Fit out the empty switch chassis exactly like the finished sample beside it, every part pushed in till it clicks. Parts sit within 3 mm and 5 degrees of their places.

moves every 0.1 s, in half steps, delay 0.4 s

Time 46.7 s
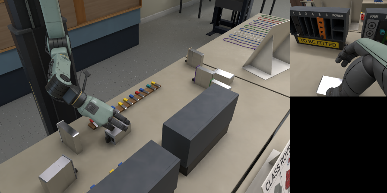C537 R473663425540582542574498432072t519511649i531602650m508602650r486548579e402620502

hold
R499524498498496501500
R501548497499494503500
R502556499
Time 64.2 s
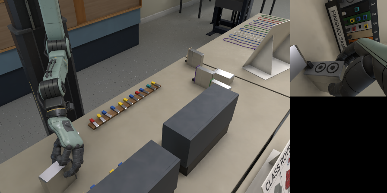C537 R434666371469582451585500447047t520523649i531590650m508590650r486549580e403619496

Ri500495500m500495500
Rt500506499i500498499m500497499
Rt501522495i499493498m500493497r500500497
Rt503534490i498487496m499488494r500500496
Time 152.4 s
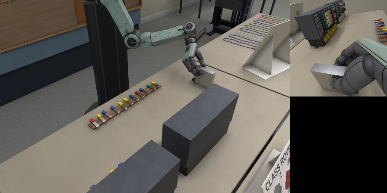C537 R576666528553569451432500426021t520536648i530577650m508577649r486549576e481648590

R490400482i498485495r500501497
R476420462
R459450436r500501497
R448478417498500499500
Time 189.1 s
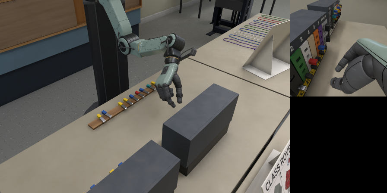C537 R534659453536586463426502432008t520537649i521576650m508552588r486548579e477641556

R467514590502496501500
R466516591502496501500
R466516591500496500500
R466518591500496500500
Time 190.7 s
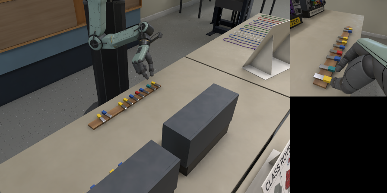C537 R505673528538586466434499425008t520537649i521576650m508552590r486548579e425656600

R509508494500506500500
R518518485500510500500
R521524485500508500500
R513528489500506500500
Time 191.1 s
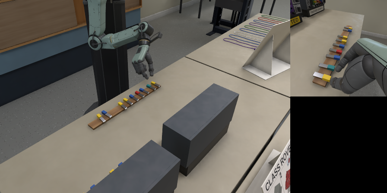C537 R505674529538587467435500424008t520537649i521576650m508552590r486548579e424656600

R506524494
R504520498
R503512499
R500504500
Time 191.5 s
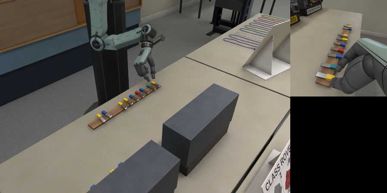C537 R508677526536587465431500428008t520537649i521576650m508552590r486548579e429657599

hold
hold
Rt500502500i500497500
Rt500505500i501494500
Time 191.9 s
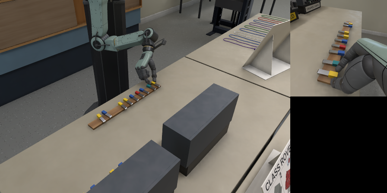C537 R509682525535587465430500429008t520537649i521576650m508552590r486548579e430657598

Rt500501500i501494500
Ri501494500
Ri501494500
Ri501494500
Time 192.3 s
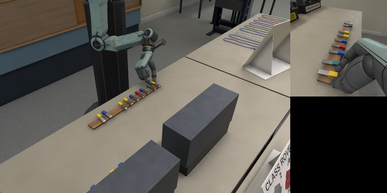C537 R509682526536587465430500429007t520537649i521574651m508552590r486548579e429657598

Rt500506498i500495498m500500499
Rt501514497i501490496m500500497r500500497
Rt502520494i503485493m500499496
Rt502520494i503484493m500500496r500500496
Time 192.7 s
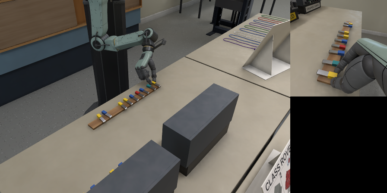C537 R509682526536587465430500429004t519537649i522568651m508552590r486548579e429657598

Rm500500496r500500497
R498490499i502485494m500500496r500500497
R498478499t503519494m500500496r500501497
R503464495m500500496r500501497
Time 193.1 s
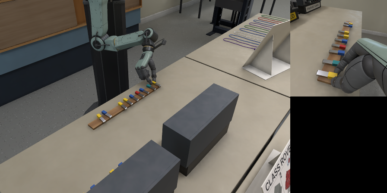C537 R509682526536587465430500429001t519539649i522566650m508552586r486548576e429657598

R507456485
R517460457500502500500m500500496r500501497
R527470425
R533476408500502500500
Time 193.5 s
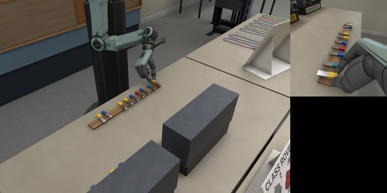C537 R509678525536587465430500429001t519540648i522566650m508552581r486549572e430657598

R534478406498504499500m500501498r500501498
R534480406
R534480406
R534480406498502499500
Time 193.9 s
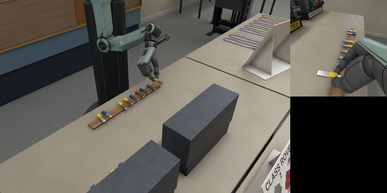C537 R513670514535587465429500429001t519540648i522566650m508553577r486550569e439657595

R534478406498504499500
R534480406
R534480406498502499500
R534478406498504499500
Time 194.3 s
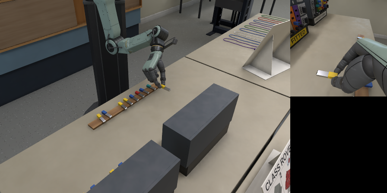C537 R521666493535587464428501431001t519540648i522566650m508554576r486551567e455655584

R535478407
R534482413498502499500
R532484421
R529488440
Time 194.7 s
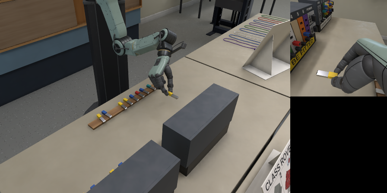C537 R528662472535586463426501432001t519540648i522566650m508554576r486551567e468650570

R528494458t505519494r500501500
R525498473
R520500482
R511500493
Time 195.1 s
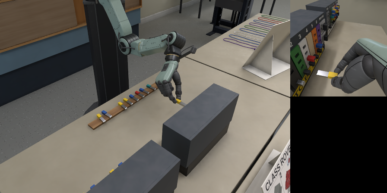C537 R535658454534586463426501433001t519540648i522566650m508554576r486551567e478641557

hold
hold
R500500500
hold
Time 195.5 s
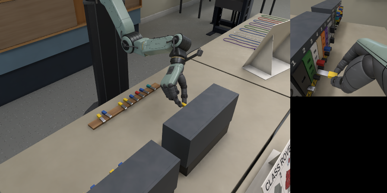C537 R540658448534586462425501433001t520540649i522566650m508554576r486552567e483637551

R503504495501496498500
R503504490504490498500
R503502490504492498500
R507500492
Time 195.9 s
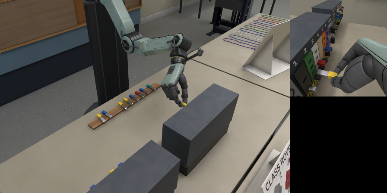C537 R540657448535586462426501433001t520540649i522566650m508554576r486552567e483636551

R509500494
R506500494
R506500494
R505500496
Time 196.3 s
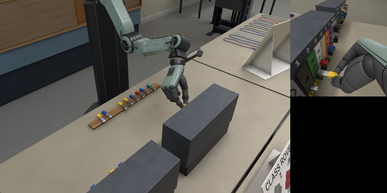C537 R541658446537586466429503430001t520540649i522566650m508554576r486552567e482636550

R502498497
R501498498
hold
hold
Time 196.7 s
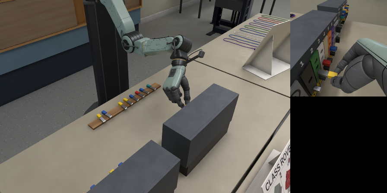C537 R543658445537586466429503430001t520540649i522567650m508554576r486552567e483635549

R506500494
R512500488
R515500486t503519494
R515498486
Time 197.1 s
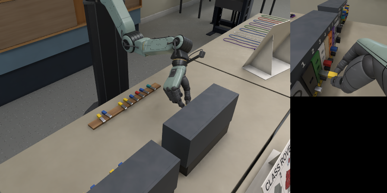C537 R543658445537586465429503430001t520540649i522567650m508554576r486552567e484634548

R518498485
R518500485
R517500487
R513500489
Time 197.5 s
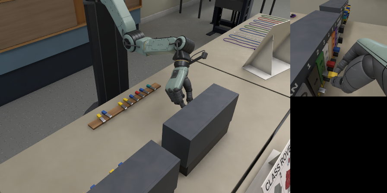C537 R546658442537586466429503430001t520540648i522567650m508554576r486552567e485632547

R511500493
R510500492
hold
hold
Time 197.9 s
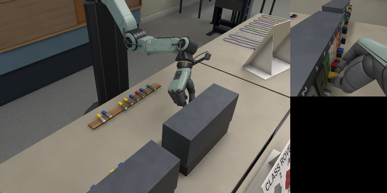C537 R548658440537586466429503430001t519540648i522567650m508554576r486552567e488629544

hold
R501502498500500500500
hold
hold
hold
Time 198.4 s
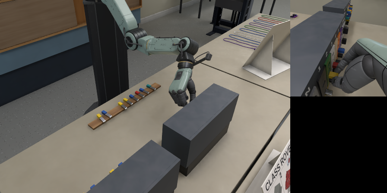C537 R549658440537586466429503430001t518540648i522567650m508554576r486552567e488628544

R500500500
hold
hold
R501500498
R500500500
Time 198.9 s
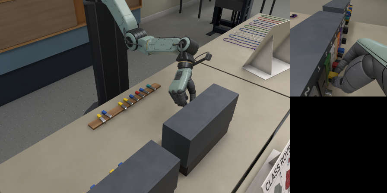C537 R548658440537586466428503430001t519540648i522567650m508554576r486552567e488629544

hold
hold
hold
Rt504514496i502487496
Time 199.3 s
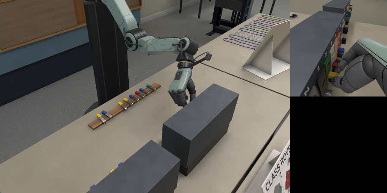C537 R548658440537586466429503430001t519540648i522567650m508554576r486552567e488629544

Rt502506499i501495499
Rt500499500i500500499
Ri500500499
Rt500499500i500501500
Ri500501500
Rt500498500i499503500
Rt500496500i499505500
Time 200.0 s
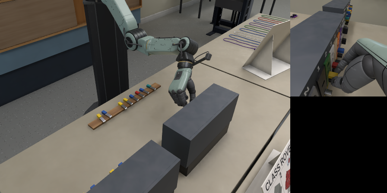C537 R548658440537586466429503430002t519539649i522568650m508554576r486552567e488629544

hold
Rt500499500i499506501
R495500501t500501500
R476502520t500502500i499506501
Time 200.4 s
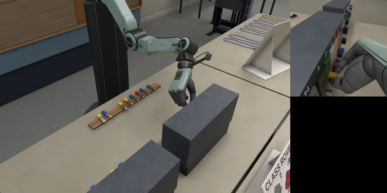C537 R548658440537586466429503430005t519537649i522569650m508554576r486552567e488629544

R452504544
R440508560m500500502r500499502
R435510568501500503500t501501500r500498506
R433514572502500504500i500499500m500500506r500499506
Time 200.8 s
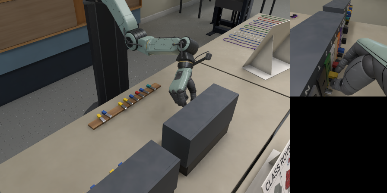C537 R548658440537586466429503430008t518535649i521571650m508554576r486552567e488629544

R434514570502500504500m500497507r500499507
R434514570504500505500m500499509r500499506
R433514572504502505500r500498505
R433514572502502504500m500502504
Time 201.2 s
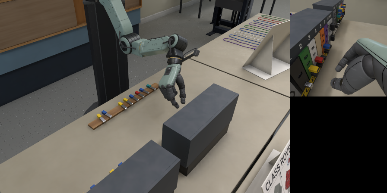C537 R536659452537586466429502430009t519536649i521577650m508553577r486551570e478640554

R433516572502500504500m500500503
R433516572504500505500m500500502
R433518572
R434520570502502504500
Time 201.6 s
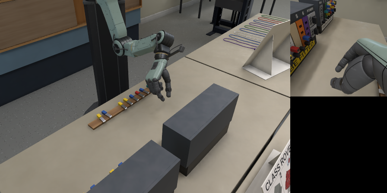C537 R522662467534588467428502430008t519537649i521575650m508552586r486549578e467649567

R434520570503502507500
R436522571
R436526571502500504500
R440524564502500504500
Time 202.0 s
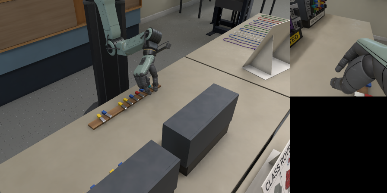C537 R507666483532589468428501431008t519537649i521575650m508552589r486548579e454655580

R449520553502500504500
R469514532
hold
hold
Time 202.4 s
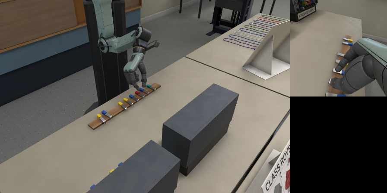C537 R493671498529590469428500431008t519537649i521575650m508552589r486548579e440657594

hold
R503510490502502501500
R507520481
R510526480
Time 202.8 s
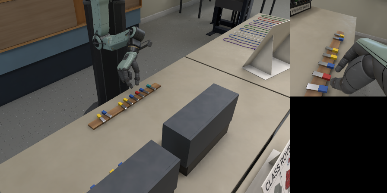C537 R486673506528591469428499431008t519537649i521575650m508552589r486548579e432657602

R508528486
R504524493501500498500
R501520498
R501512498500500500500
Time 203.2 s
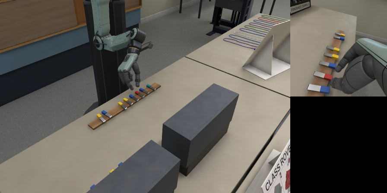C537 R487676504527591470427499432008t519537649i521575650m508552589r486548579e433657601

hold
hold
Rt500504500i500495500
Rt501505500i501494500
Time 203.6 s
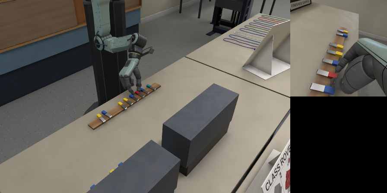C537 R488681502528591471427500432008t519537649i521575650m508552589r486548579e434657600

R500504500i501493500
Rt500506500i501493500
Rt500504499i500496499
Rt501511497i502490496m500500498r500500498
Rt502517494i503485493m500500496r500500496
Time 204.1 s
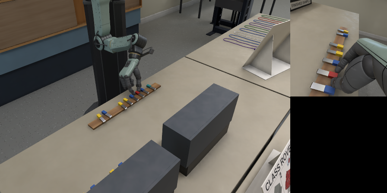C537 R488681502528591471427500432004t519538649i521571651m508552589r486548579e434657600

Rt502520493i503483493
R501498498i503483494m500500496r500500496
R501488498m500500496r500500497
R500472496i503482493m500500496r500501497
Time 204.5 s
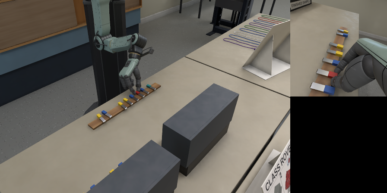C537 R488681502528591471427500432002t519539649i522568651m508552589r486548579e434657601

R502456492m500500496r500501497
R509452470
R521460435m500500496r500501497
R528470412
